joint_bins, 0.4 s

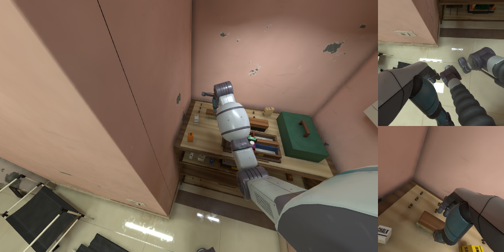R joints 41 16 7 94 -3 -85 25, 763 -450 862, 0 0 -100, 82 -58 0, 49, tips 21 23 153, 34 92 155, 9 93 155. L joints -23 15 -15 133 7 -101 24, 74 144 674, -78 -5 -63, -63 -3 78, 119, tips 21 14 152, 30 -130 154, 6 -130 154. Torso joints 509. Base. Camera 169 -28 1477, 62 -24 -75, -36 -93 0

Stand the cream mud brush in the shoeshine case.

125 127 128 123 127 136 129 76 128 134 129 128 122 128 128 122 128 128 128 128 128 128 128 128 255 128 128 128 128 128 128 128 128 128 128 128 128 128
